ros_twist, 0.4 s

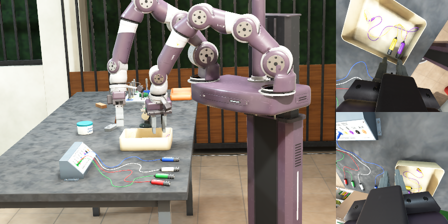R 401 -309 113, 15 20 -97, -54 -80 -25, 19. L 293 -205 88, -10 -18 -98, -89 47 1, 28. Base. Camera 1575 1439 644, -61 -76 -23, -77 64 -4

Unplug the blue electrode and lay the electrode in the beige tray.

right_twist: {linear: {x: 0.169, y: 0.081, z: 0.028}, angular: {x: -0.22, y: 0.00, z: -0.15}}
right_gripper: {position: 0.019}
left_twist: {linear: {x: 0.038, y: 0.093, z: 0.011}, angular: {x: 0.06, y: 0.00, z: 0.70}}
left_gripper: {position: 0.033}
cmd_vel: {linear: {x: 0.000, y: 0.000}, angular: {z: 0.000}}
